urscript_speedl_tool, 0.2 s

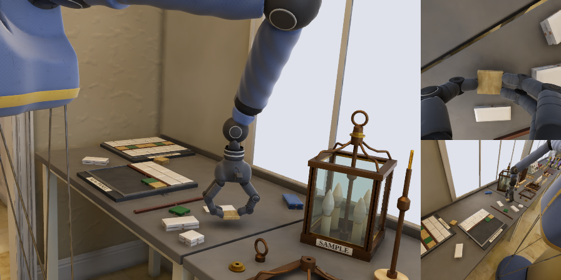R 90 519 1291, 0 100 1, -99 0 -12, 42, tips 0 -35 158, 15 29 160, -15 29 160. Base. Camera 553, 1 22 98, 100 -6 0

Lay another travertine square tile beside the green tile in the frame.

speedl(in_tool([-0.106, 0.073, -0.081, 0.07, 0.01, -0.23]), a=5)
rq_move(209)
set_thumb([0.000, 0.000, 0.000])
set_index([0.000, 0.000, 0.000])
set_middle([0.000, 0.000, 0.000])
set_base([0.000, 0.000, 0.00])
